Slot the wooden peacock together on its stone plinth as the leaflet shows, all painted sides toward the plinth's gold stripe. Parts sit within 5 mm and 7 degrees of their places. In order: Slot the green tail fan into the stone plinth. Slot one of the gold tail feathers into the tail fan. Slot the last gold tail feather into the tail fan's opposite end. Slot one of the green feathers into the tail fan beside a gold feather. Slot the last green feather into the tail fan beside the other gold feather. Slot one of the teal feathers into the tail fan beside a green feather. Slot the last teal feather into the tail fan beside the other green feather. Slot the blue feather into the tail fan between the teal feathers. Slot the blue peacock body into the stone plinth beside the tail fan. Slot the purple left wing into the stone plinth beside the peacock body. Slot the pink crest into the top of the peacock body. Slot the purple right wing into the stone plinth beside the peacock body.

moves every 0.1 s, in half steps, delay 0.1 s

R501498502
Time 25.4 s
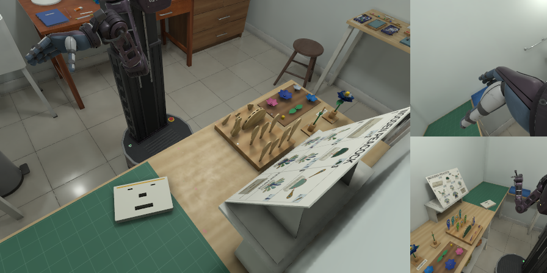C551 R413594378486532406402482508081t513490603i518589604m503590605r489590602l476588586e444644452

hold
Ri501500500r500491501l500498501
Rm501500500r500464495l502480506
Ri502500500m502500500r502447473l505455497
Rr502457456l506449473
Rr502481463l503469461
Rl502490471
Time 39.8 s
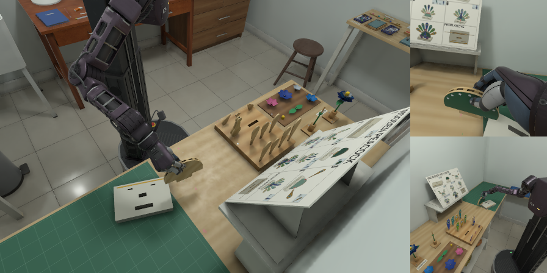C551 R492663348557581514538490408008t513527604i520546606m505548605r492535547l482535542e413630413

R409526438498512501500
R408526441500514503500
R412524446500514503500
R421522454500514500500
R435520463500514500500
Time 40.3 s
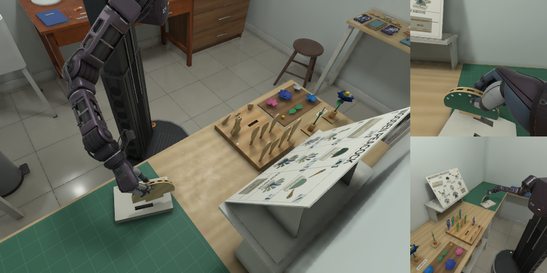C551 R469670333558581508527490404008t513527604i520546606m505548605r492535547l482535542e410627412

R460522477501512502500
R483522490500508503500
R497514500
hold
R502498503500502500500
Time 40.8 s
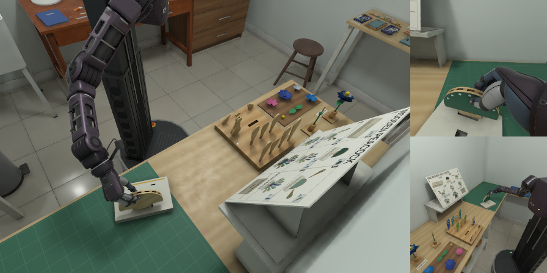C551 R462675328558581504520491403008t513527604i520546606m505548605r492535547l482535542e412628412

hold
hold
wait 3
R503498500
hold
hold
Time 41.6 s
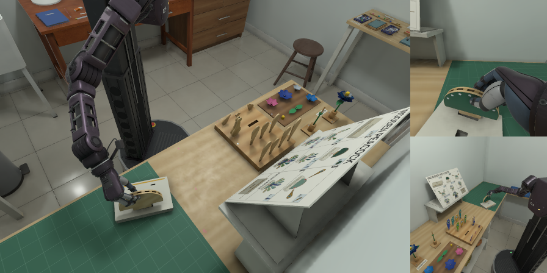C551 R462675328558581504520491402008t513527604i520546606m505548605r492535547l482535542e412628412

Rt504518494r499501500
hold
hold
R502500503502502499500
R505502504506506498500
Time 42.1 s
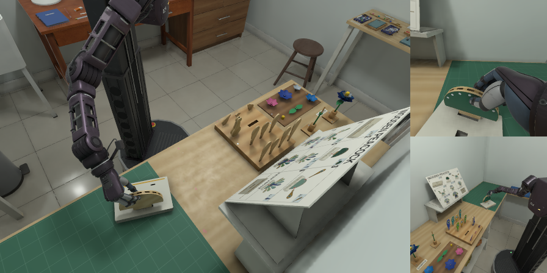C551 R462675328558581504520491402008t513527604i520547606m505547605r491536547l482535542e412628412

R505504504506508498500
R505504504504504499500
R502506503
R501504502
R503504500
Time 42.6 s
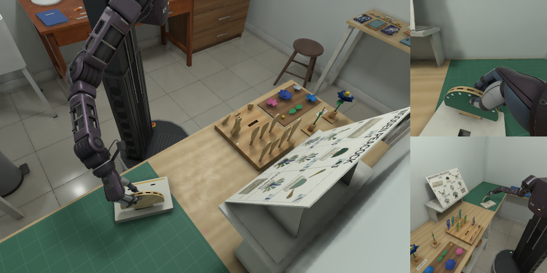C551 R462676328559580505516494401008t514527604i520547606m505547605r491536547l482535542e412628412

R504504502
R502506503m500494497
R501510504
R500514503
R503500500500500500500t501518494
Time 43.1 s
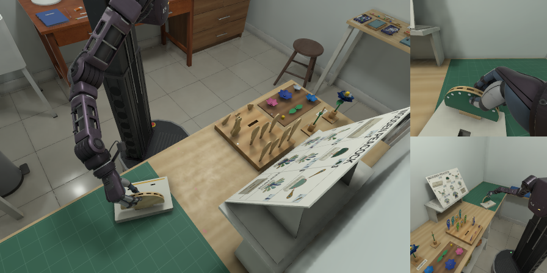C551 R462677328559580505516494402008t515527604i521547606m506547605r491536547l482535542e413629412

R501496502
hold
hold
hold
R502498503
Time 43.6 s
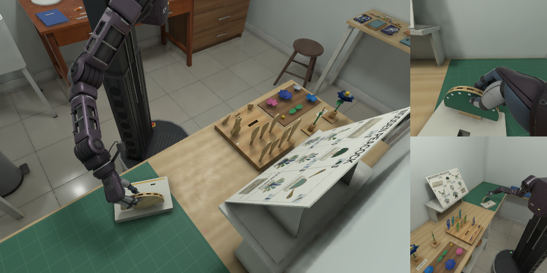C551 R462677328559580505516494402008t514527604i521547606m506548605r491536547l482535542e413629412

hold
R502492503
R502484503t500517494i497489496m499493497
R499482506496500498500
R498486507494498495500
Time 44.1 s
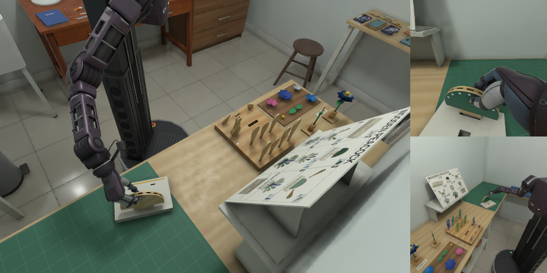C551 R462675328560580505516494402008t514527604i520547606m505548605r491536547l482535542e412628412

R498492507494498495500
hold
hold
hold
hold
R501500502
